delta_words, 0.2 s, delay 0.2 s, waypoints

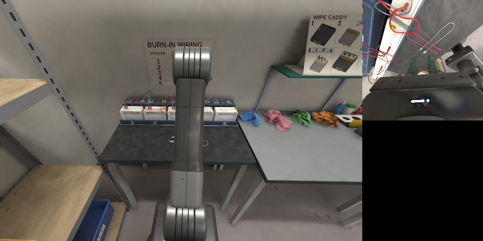R 61 397 689, -24 95 -21, 64 0 -76, 23. Base. Head 3 38. Camera 623, 0 62 79, 100 0 0

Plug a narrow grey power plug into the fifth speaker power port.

R left 14 down 14 near 18 tipnear 3 cw 8 tipleft 5 B500500500
